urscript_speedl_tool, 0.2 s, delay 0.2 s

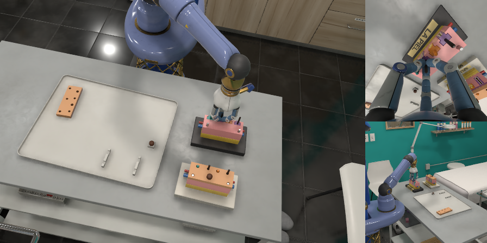R 219 892 619, 1 100 -1, -2 -1 -100, 1, tips 0 -9 146, 8 4 146, -7 4 146. Base. Camera 1805, 8 83 55, 100 -9 0

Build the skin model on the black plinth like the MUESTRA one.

speedl(in_tool([0.000, 0.000, 0.000, 0.00, 0.00, 0.00]), a=5)
rq_move(239)
set_thumb([0.000, -0.015, 0.001])
set_index([0.008, 0.004, 0.000])
set_middle([-0.010, 0.009, 0.001])
set_base([0.000, 0.000, 0.00])
